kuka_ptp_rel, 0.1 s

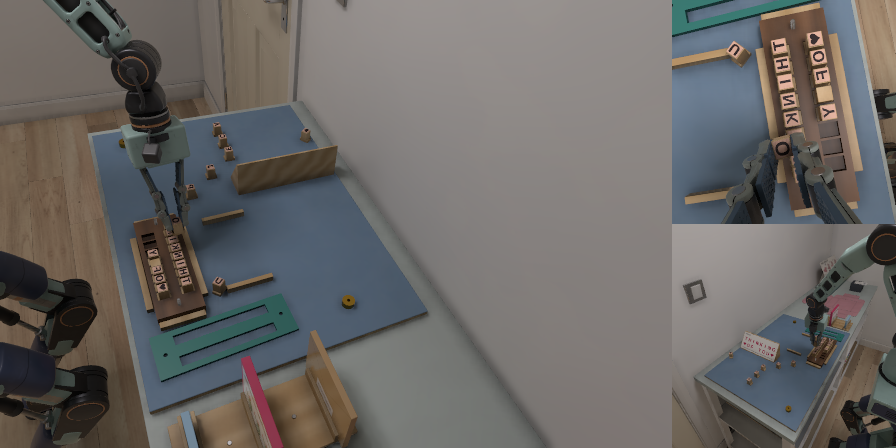R joints -39 27 -51 126 11 33 69, 413 -101 103, 2 -26 -97, -100 -8 0, 17. Torso joints 336. Base. Camera 351 -778 781, 37 59 -72, 90 -42 11

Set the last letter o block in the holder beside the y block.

PTP_REL {A1 -1.46, A2 -1.17, A3 -1.49, A4 2.33, A5 -0.71, A6 -0.91, A7 1.29}
GRIP(11.0)
